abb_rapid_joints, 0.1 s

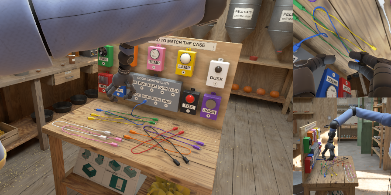R joints 107 31 -116 107 -54 3 19, 783 -41 117, 16 25 -96, -84 55 0, 34, tips 0 -29 158, 15 27 160, -15 28 160. Torso joints 720. Base. Camera -8 -684 542, 80 48 -37, 54 -84 8
MoveAbsJ [106.6,30.8,-115.6,107.4,-53.6,2.6,19.5], vmax, fine, tool0;
g_MoveTo 33.7;
Set_thumb [0.0,-28.7,158.5];
Set_index [15.2,27.1,159.9];
Set_middle [-15.2,27.8,160.3];
Set_torso [720.0];
Set_base [0.0,0.0,0.0];

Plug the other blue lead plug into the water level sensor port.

MoveAbsJ [105.7,27.8,-115.7,105.4,-51.8,7.2,5.2], vmax, fine, tool0;
g_MoveTo 34.1;
Set_index [15.2,26.9,160.1];
Set_middle [-15.2,27.5,160.4];
Set_base [-0.1,0.0,0.0];
